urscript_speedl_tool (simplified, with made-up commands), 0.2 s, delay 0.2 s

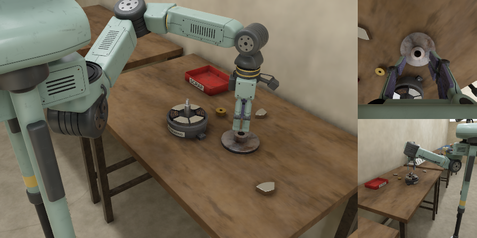R 187 559 846, 1 100 2, -24 2 -97, 56. Base. Camera 1404, 0 55 83, 100 0 0

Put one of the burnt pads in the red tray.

speedl(in_tool([-0.233, 0.005, -0.077, 0.06, 0.05, 1.29]), a=5)
rq_move(182)
set_base([0.000, 0.000, 0.00])
